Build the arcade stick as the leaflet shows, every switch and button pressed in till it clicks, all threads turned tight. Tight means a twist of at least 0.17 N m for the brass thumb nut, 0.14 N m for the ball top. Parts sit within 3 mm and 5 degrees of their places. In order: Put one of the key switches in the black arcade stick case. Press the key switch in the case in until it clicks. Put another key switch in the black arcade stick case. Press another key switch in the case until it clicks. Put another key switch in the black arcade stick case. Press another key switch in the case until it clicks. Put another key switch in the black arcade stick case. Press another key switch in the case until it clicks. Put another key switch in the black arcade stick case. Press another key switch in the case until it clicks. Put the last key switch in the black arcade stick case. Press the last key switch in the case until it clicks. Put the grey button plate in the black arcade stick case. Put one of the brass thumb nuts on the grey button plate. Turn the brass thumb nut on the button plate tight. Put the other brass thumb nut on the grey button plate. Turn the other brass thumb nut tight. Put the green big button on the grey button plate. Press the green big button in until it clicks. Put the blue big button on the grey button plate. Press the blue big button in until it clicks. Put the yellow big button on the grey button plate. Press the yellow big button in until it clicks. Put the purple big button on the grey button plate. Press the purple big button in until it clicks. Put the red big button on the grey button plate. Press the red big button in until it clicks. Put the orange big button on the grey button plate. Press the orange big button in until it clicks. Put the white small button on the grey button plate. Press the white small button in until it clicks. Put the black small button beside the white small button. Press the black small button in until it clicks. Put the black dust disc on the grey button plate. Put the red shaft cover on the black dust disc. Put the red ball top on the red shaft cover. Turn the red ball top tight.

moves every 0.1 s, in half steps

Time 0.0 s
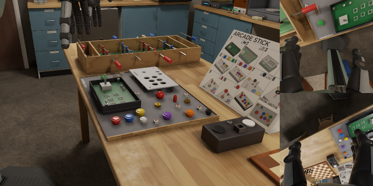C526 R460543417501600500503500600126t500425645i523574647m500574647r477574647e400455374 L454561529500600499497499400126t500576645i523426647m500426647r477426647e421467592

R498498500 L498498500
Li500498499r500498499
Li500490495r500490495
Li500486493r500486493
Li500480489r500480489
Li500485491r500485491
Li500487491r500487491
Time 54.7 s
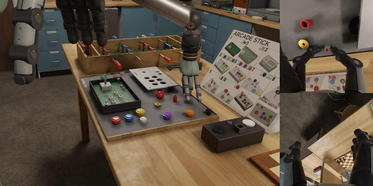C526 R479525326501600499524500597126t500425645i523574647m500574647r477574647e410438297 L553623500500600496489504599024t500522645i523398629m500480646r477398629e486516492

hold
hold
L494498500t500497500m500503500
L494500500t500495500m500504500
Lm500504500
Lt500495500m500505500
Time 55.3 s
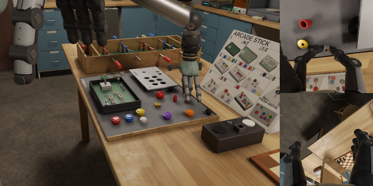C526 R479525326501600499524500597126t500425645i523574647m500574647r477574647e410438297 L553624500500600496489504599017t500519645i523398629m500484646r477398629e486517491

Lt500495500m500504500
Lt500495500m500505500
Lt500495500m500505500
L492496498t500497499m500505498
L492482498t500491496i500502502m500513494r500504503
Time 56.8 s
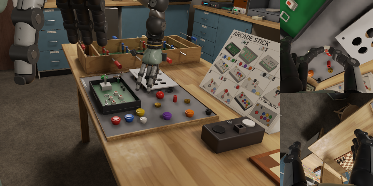C526 R479525327501600499524500597126t500425645i523574647m500574647r477574647e411438297 L513610495496600496546505589008t500514644i523416642m500488646r477416643e466502535

L389498487498546502500i500506503r500502501
L391498485498546502500i500506503r500503501
L389498485498548502500
L391498485498546500500e468488526
L391498485498546500500r500504502
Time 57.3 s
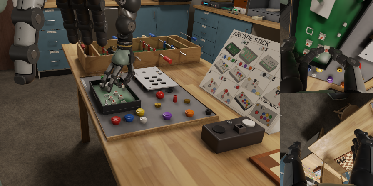C526 R479525327501600499524500597126t500425645i523574647m500574647r477574647e411438297 L485610491495600497579506561008t500514644i523422645m500488646r477419644e455500545

L397496485498544502500
L405498488500540502500
L432508492500528500500
L460518495500516500500
L484514499
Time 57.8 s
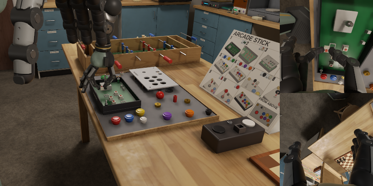C526 R478525327501600499524500597126t500425645i523574647m500574647r477574647e411438297 L467612489493600499592506538008t500514644i523423645m500488646r477423646e450500548

L496506500500502502500
hold
hold
hold
hold
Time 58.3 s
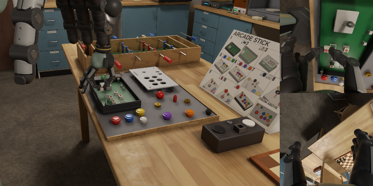C526 R478525327501600499524500597126t500425645i523574647m500574647r477574647e411438297 L467612489493600499592507537008t500514644i523423645m500488646r477423646e450500548

hold
L502500500
hold
hold
L498498498500500498500
hold
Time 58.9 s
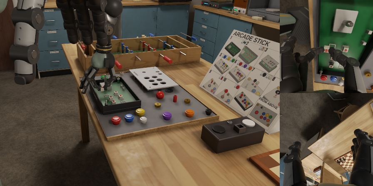C526 R479525327501600499524500597126t500425645i523574647m500574647r477574647e411438297 L467613489493600499592507537008t500514644i523423645m500488646r477423646e450500548

L502502500
L518512503500496498500
L526520504500496496500
L516518501
L504514496
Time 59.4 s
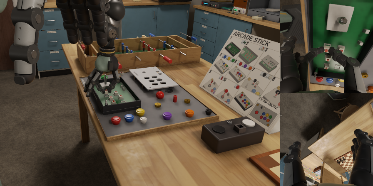C526 R479525327501600499524500597126t500425645i523574647m500574647r477574647e411438297 L471616489495600499592505539008t500514644i523423645m500488646r477423646e452502546

L498510494
L498508496
hold
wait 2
Lt500491497m500515494
Lt500498499m500503499
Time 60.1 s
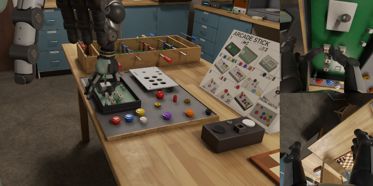C526 R479525327501600499524500597126t500425645i523574647m500574647r477574647e411438297 L471618489495600499592505539008t500514644i523423645m500488646r477423646e453503545

Lt500501500m500499500
hold
L498496500t500501500
L498492500m500500499
L498480498t500504500m500496500
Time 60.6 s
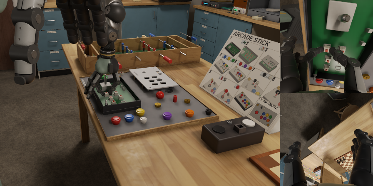C526 R479525327501600499524500597126t500425645i523574647m500574647r477574647e411438297 L471618489495600499592505539012t500516645i523423645m500486646r477423646e453503546

L498468496500494502500t500504499
L496474496498470506500i500498499m500496500r500498499
L494486494496444508500t500502500i500487493r500487493
L495496492493432510500i500483491r500486492
L493498490491430509500i500484490r500486492
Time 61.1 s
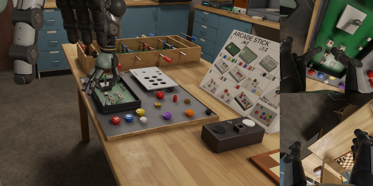C526 R479525326501600499524500597126t500425645i523574647m500574647r477574647e411438297 L471613487492599493572511568020t500520644i523412640m500482646r477413641e450501548

L493500490490430507500i500488491r500487491
L493500492490438505500i500492493r500489491
L494504496494462504500i500491492r500492493
L498508498
L498510500i500493494
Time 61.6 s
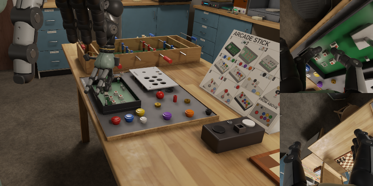C526 R478525327501600499524500597126t500425645i523574647m500574647r477574647e411438297 L470613485493598483536518592019t500519644i523401633m500482646r477399630e445500550

L496512502t500502501i500496496
L496514504t500504502i500496497
L494516504t500506503i500499499
L494516504t500508504
L494518504t500510505
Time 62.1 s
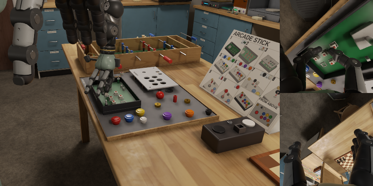C526 R478525326501600500524500597126t500425645i523574647m500574647r477574647e411438297 L471615485494598483536518592014t500514642i523397629m500482646r477398629e446501550

L492518503t500513505
L492518503t500515506
Lt500517506
Lt500519507
Lt500521507
L492520505t500522507
L492524507t500523507
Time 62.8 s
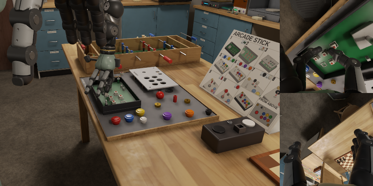C526 R478526326501600500524500597126t500425645i523574647m500574647r477574647e411438297 L471615485494598483536518592014t500513642i523397629m500482646r477398629e446501550

Lt500525507e508504495
Lt500527507
Lt500528507
Lt500529507
L494522508t500530507
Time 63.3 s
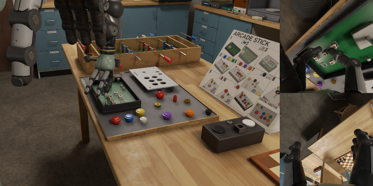C526 R478526326501600500524500597126t500425645i523574647m500574647r477574647e411438297 L471615485494598484536517592015t500515642i523397629m500482646r477398629e446500550

L494508508t500531507
L494494508t500531507
L494494506498500502500
L494498498t500518503
L494502494t500493499
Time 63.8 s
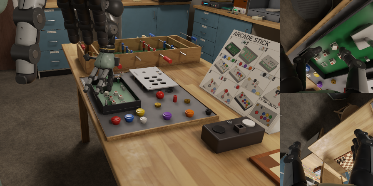C526 R479525327501600499524501597126t500425645i523574647m500574647r477574647e411438297 L470613485493598483536519591043t500542649i523397629m500482646r477398629e445500551

L496506496t500481497
L496508500t500480496
L498508502
L500510502
L500512502
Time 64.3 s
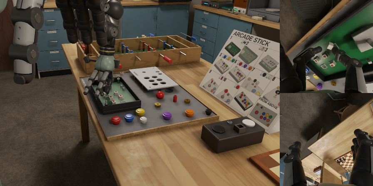C526 R478525327501600499524500597126t500425645i523574647m500574647r477574647e411438297 L470616485493598482536519591023t500522646i523397629m500482646r477398629e446501550

L498512502t500498499
L496510502t500498499
L498506500
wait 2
Lt500501501
hold
L498502500
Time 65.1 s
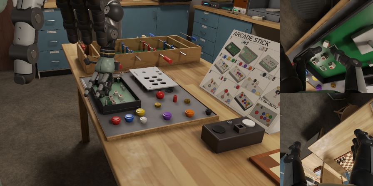C526 R478525327501600499524500597126t500425645i523574647m500574647r477574647e411438297 L470618486493598483536519591020t500519644i523397629m500482646r477398629e447501550

L498504502t500502501
L500504502
L500504502t500504501
hold
Lt500505502
Lt500506502
L498492500t500507502m500499500
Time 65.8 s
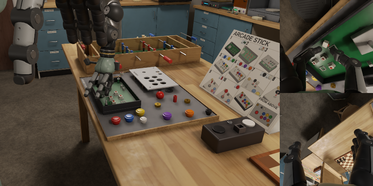C526 R478525326501600499524500597126t500425645i523574647m500574647r477574647e411438297 L470618486493598483536519591019t500518644i523397629m500482646r477398629e447501550

L498472500t500508502
L498456500
L496450500t500501500
L494458500503488508500t500498499
L496478500511466521500t500497499
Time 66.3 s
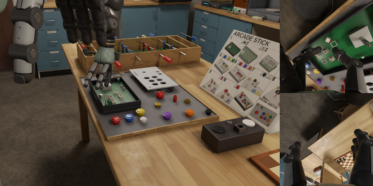C526 R478525327501600499524500597126t500425645i523574647m500574647r477574647e411438297 L470608486490598483529519594025t500523645i523397629m500481646r477398629e444498552

L498492498516448533500
L498498500513440541500e548510471
L498500500509440543500
L496500504505438542500
L494500504499440540500
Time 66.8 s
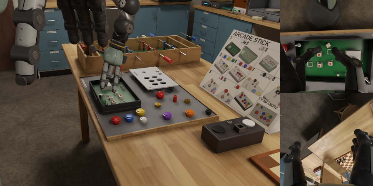C526 R479526326501600499524500597126t500425645i523574647m500574647r477574647e411438297 L469607486464591478468510594023t500522645i523397629m500481646r477398629e453500546

L494502504494444538500
L496508504492456530500
L496516504493474518500
L496516500496490508500
L496508498
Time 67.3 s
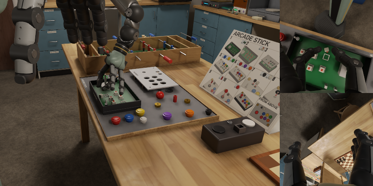C526 R479525327501600499524500597126t500425645i523574647m500574647r477574647e411438297 L468610486456581462441506581023t500522645i523397629m500481646r477398629e452503546

hold
hold
hold
L498518500
L498536500
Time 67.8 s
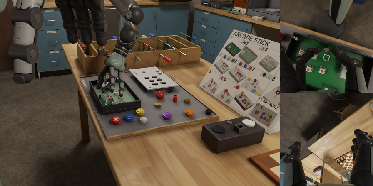C526 R478525327501600499524500597126t500425645i523574647m500574647r477574647e411438297 L467613486456581462441506581023t500522645i523397629m500481646r477398629e453504545

L498538500
L498532498
L498518500
L498504500
hold
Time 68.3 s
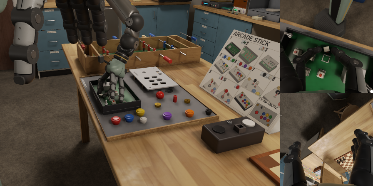C526 R478525327501600499524500597126t500425645i523574647m500574647r477574647e411438297 L467619486456581462441506581022t500521645i523397629m500481646r477398629e455507543

hold
Li500499499m500504501r500498499
Lt500494501m500509497
L498502498500500498500t500488498m500509497
Lm500509497
Lm500509496
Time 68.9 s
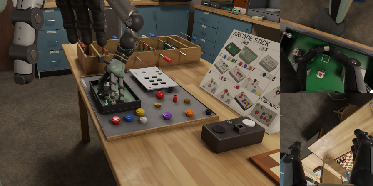C526 R478525327501600499524500597126t500425645i523574647m500574647r477574647e411438297 L467619486456581462441505581010t500515644i523396628m500487645r477396628e455507543

Lt500494498
Lt500495498
hold
hold
L498490498m500508497
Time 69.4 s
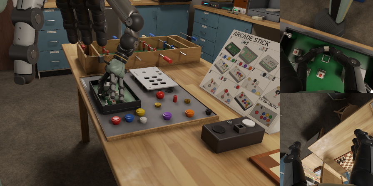C526 R478525327501600499524500597126t500425645i523574647m500574647r477574647e411438297 L467619486456581462441506581010t500515644i523396628m500488644r477396628e455507543

L498478498
L498466500t500493498
L498458500
L498458498t500492498
L496464500t500492498
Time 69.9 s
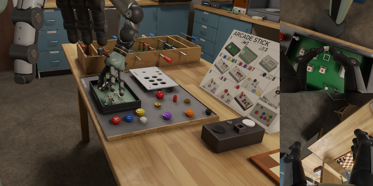C526 R478525327501600499524500597126t500425645i523574647m500574647r477574647e411438297 L468610486456582462441506581009t500515644i523396628m500487645r477396628e452504546

L498478500m500509496
hold
L498498498
hold
hold
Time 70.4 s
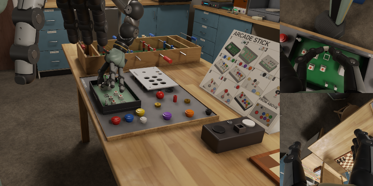C526 R479525327501600499524500597126t500425645i523574647m500574647r477574647e411438297 L468608486456582462441506581009t500514645i523396628m500487645r477396628e451502547

hold
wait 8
L506484500502500498500
L518472501504500494500
L536476502509498487500e504484500
L552490503515498477500e510486497
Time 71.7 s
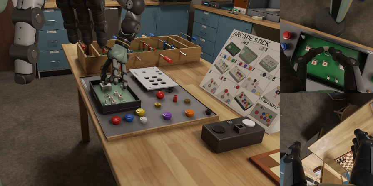C526 R479525327501600499524500597126t500425645i523574647m500574647r477574647e411438297 L472604487461585465441506581009t500514645i523396628m500487645r477396628e451500547

L566496502520498471500
L572496503522498469500
L576496505522498469500
L576498507522498469500
L576496505522496469500
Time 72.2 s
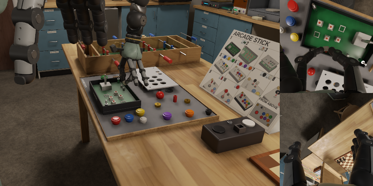C526 R479525327501600499524500597126t500425645i523574647m500574647r477574647e411438297 L493604489486597483441506581009t500514645i523396628m500487645r477396628e455499545

L576496505522496469500
L576498505522498469500
L574498505522498469500
L576498505522498467500e532502472
L576498505522498467500
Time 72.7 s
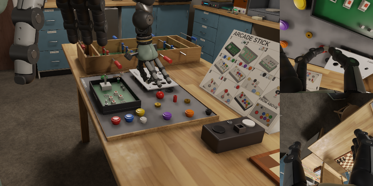C526 R479525327501600499524500597126t500425645i523574647m500574647r477574647e411438297 L514604491514599503441506581009t500514645i523396628m500487645r477396628e462500539

L576498505522498467500
L574500505522498469500
L576500505522496469500
L574502505522496467500
L568502504522498467500e533512458
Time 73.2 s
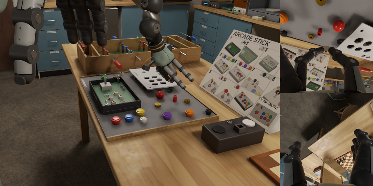C526 R479525327501600499524500597126t500425645i523574647m500574647r477574647e411438297 L536604493540588523440506580009t500514645i523396628m500487645r477396628e470503530

L560504504522498469500e531514458
L552508503522498471500
L542522503520498475500
L538544502511500483500
L532566504
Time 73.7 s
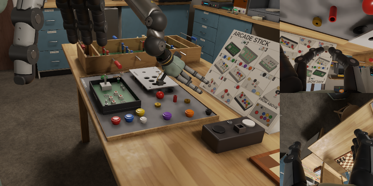C526 R479525326501600499524500597126t500425645i523574647m500574647r477574647e411438297 L551609494558572538440506580009t500514645i523396628m500487645r477396628e477509520

L520566503
L506552500
L496534500e507516476
L494520500e505510484
L496512500e503508490
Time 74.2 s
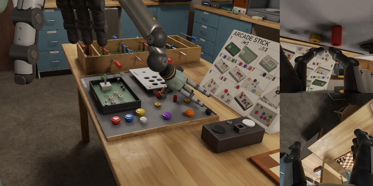C526 R479525327501600499524500597126t500425645i523574647m500574647r477574647e410438297 L554621495559571539440506580009t500514645i523396628m500487645r477396628e478515514

L498510502
hold
L498502500
hold
hold
